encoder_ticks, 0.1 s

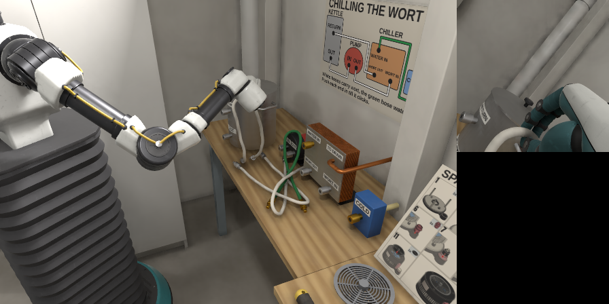R joints 24 45 89 98 -54 -50, 584 -333 300, 49 42 -77, 57 51 64, 0, tips 17 41 123, 24 57 125, 7 56 126, -10 44 55, -22 43 50. Torso joints 405. Base. Camera -258 -1028 726, 63 59 -51, 66 -75 -5
2318,2558,3063,3159,1429,1480,0,17,41,123,24,57,125,7,56,126,-10,44,55,-22,43,50,405,0,0,2048

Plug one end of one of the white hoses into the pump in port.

2292,2595,3025,3204,1419,1425,0,17,55,118,22,47,122,6,47,121,-10,43,55,-22,42,51,405,0,0,2048
